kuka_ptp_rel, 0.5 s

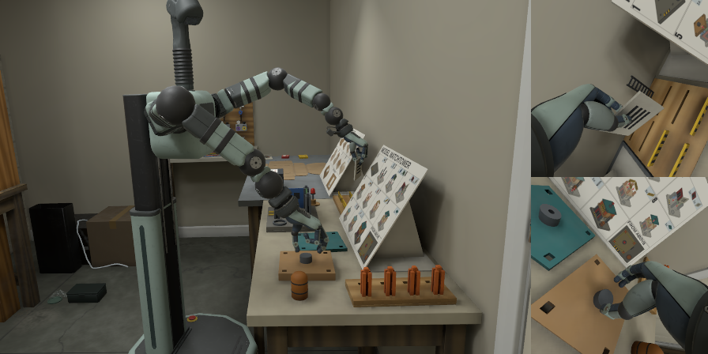R joints 115 61 27 97 14 8 -66, 521 -373 857, 0 1 -100, 99 14 0, 44, tips 13 11 105, 20 67 106, 5 67 105, -8 33 56. L joints 118 24 36 78 27 -5 -38, 657 203 979, 1 1 -100, -99 17 0, 0, tips 12 -33 105, 14 -47 106, 5 -37 59, -8 -34 53. Torso joints 764. Base. Camera 627 -1350 1267, -21 95 -22, 98 21 -4

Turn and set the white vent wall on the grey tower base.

R: PTP_REL {A1 -0.18, A2 -0.09, A3 0.03, A4 -0.11, A5 -0.11, A6 0.00, A7 0.03}
R: GRIP(44.2)
L: PTP_REL {A1 5.60, A2 3.40, A3 2.04, A4 17.05, A5 -4.94, A6 1.24, A7 -10.98}
L: GRIP(0.5)
